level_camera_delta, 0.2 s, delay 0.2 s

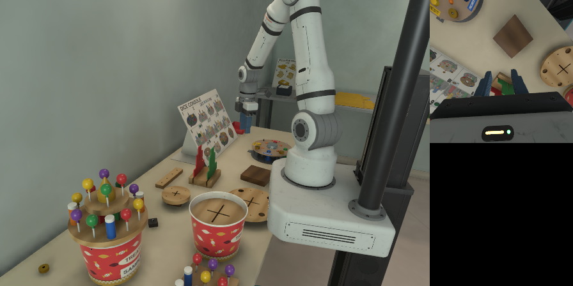R 140 428 1182, 1 100 0, 34 0 -94, 38. Base. Camera 642, 1 39 92, 100 -4 0

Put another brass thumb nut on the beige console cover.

R404493443499458501500 B500500500
